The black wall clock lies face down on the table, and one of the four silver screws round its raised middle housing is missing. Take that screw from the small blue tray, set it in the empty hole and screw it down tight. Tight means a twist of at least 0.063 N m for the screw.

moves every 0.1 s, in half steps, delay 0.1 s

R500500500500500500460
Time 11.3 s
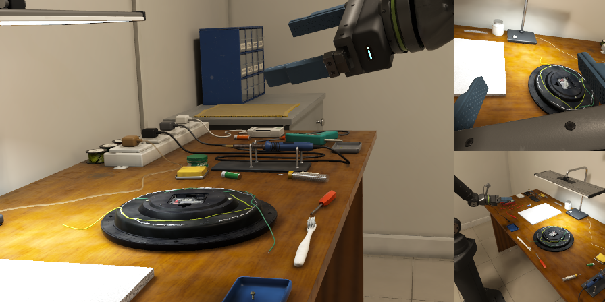C511 R517507445412520543531456584110

R502502501492508498460
R501504503479518497460
R501508503466530497460
R500516504454542498460
R502524501450548498460
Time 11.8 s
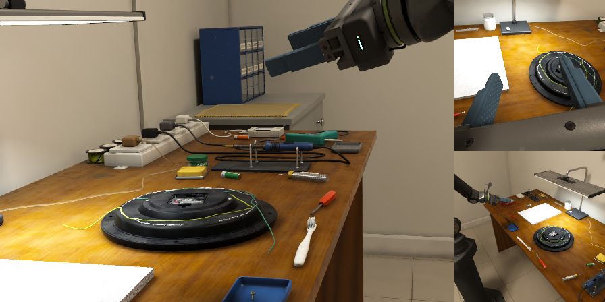C511 R517508445420529552544471585070

R501530498449548500460
R498536495448552501460
R495540496450552502475
R495542493449552504500
R495546491450552507500
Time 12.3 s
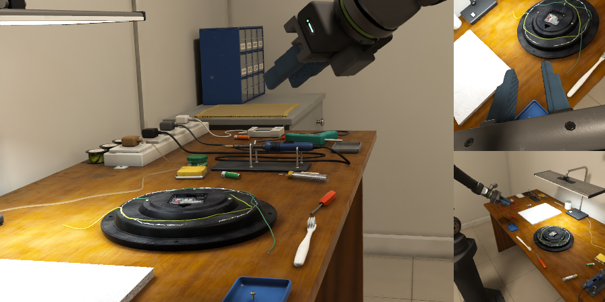C511 R516517444445555563578507562030

R494548490452552508500
R492550489454552509500
R491552487454554509500
R490554484455554509500
R488556483455556511500
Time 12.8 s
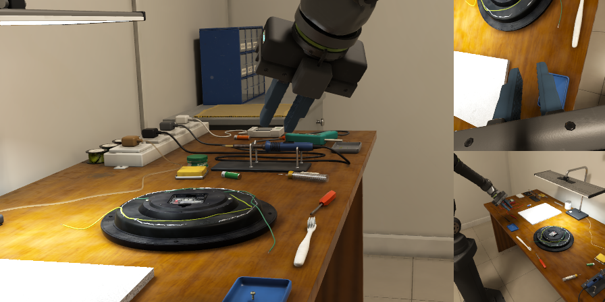C511 R514530441469577555595531510019

R487554485456556512500
R487554485459556511500
R488554483461558512500
R486556482460560514500
R487554485462560515500
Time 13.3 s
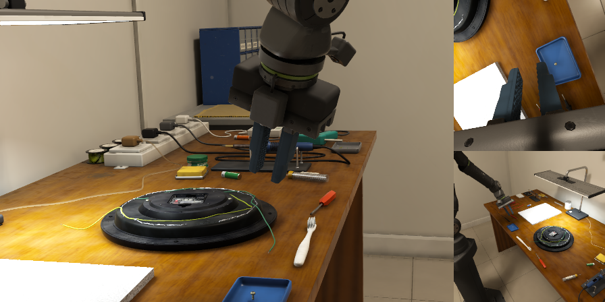C511 R511544437483592536580534451019

R487552485463558513500
R487550485464558514500
R486548487464560514500
R488544488467560513500
R488542488467562513500
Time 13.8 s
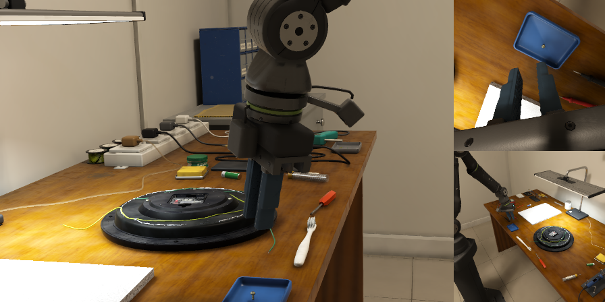C511 R507557433483598514537519409019

R492540489467562513500
R493536492475548510500
R494536495486528506500
R497528496
R500514500
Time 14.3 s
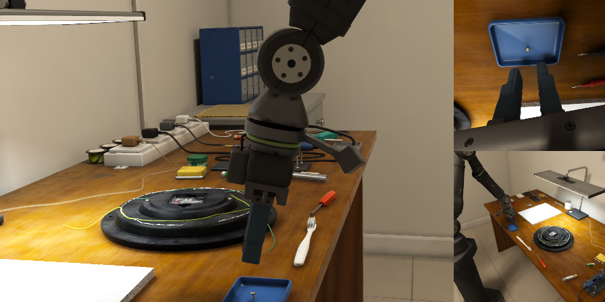C511 R505567431478597501496500400019

hold
R500500500500500500500
hold
R500500500500500500496
R498510499
R498526499
R496534498
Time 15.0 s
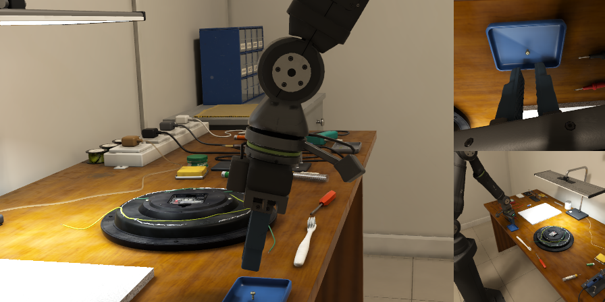C511 R505569431478597501496500400015

R496530500
R497524501
R500520500
R500518500
R498514499
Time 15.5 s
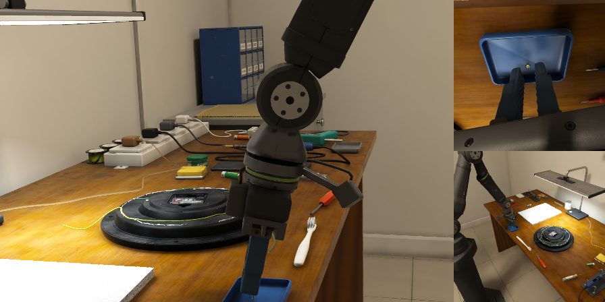C511 R504576431478597501497500400015

R498510499
hold
hold
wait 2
R501500503498500499484
hold
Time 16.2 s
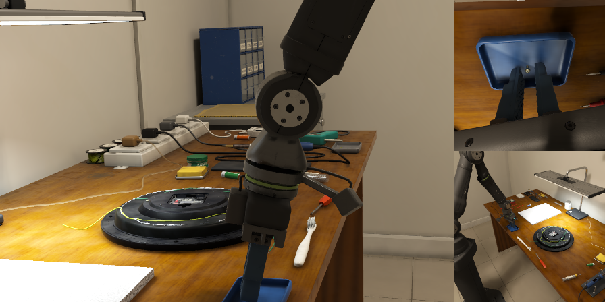C511 R504578431478597501497500400015

hold
hold
hold
hold
R499486502
R497468507500502500500
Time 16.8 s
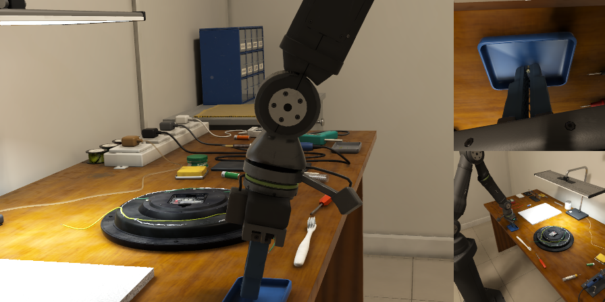C511 R504578431478598500497500400005

R492454521500512500500
R484452537498524499500
R477452556497538496500
R471458568496548494500
R466464584498552495500
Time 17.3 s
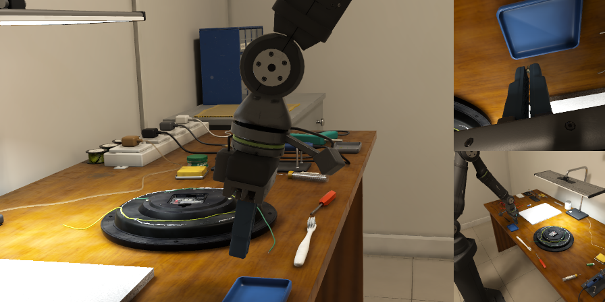C511 R501566440480598503477498403005

R463470591498552495500
R461478594499550497500
R458484600501550498500
R461490599504550497500
R461494599504550497500
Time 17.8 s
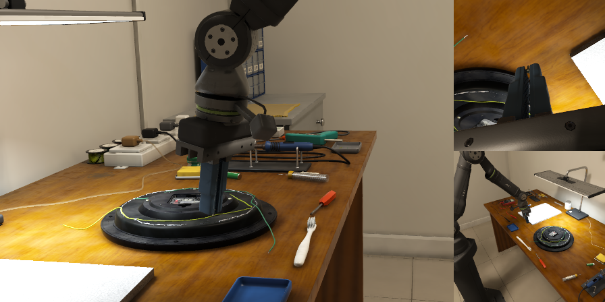C511 R491560465486599509436498423005

R462500597504552497500
R463504591504550500500
R465508585506550501500
R470510575506550501500
R475514566506552501500
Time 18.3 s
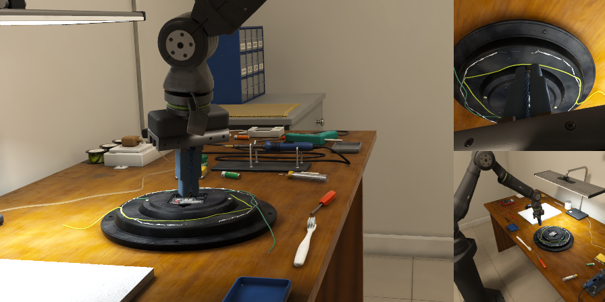C511 R482561488494598517408501460005

R481518553506548501500
R486524538504532500500
R490524524
R494514513
hold
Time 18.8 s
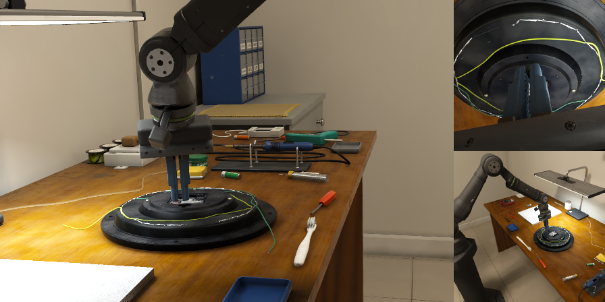C511 R479566499500598522401503487005

hold
hold
R503508495
R504514491502500501500
R504512491
R502504496
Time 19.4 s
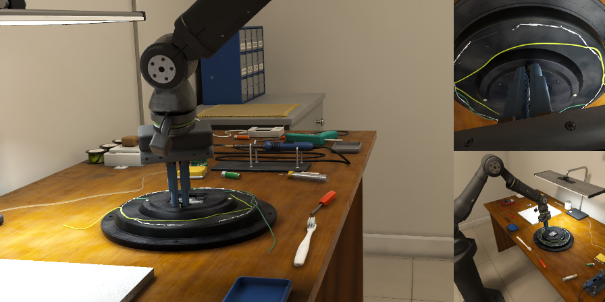C511 R479568498499597522401502487005

hold
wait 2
R499502502499500502500
R499504502
R502506501
R500506500
